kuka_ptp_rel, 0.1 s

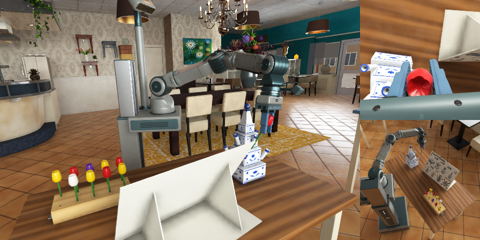R joints 23 69 -65 58 -128 -78 -26, 479 -526 266, -11 -11 -99, -73 -67 15, 28. Torso joints 587. Base. Camera 184 -1215 487, -2 97 -24, 100 1 -4

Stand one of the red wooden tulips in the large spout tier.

PTP_REL {A1 -0.54, A2 1.60, A3 0.09, A4 -4.01, A5 -0.84, A6 -2.11, A7 2.14}
GRIP(19.6)
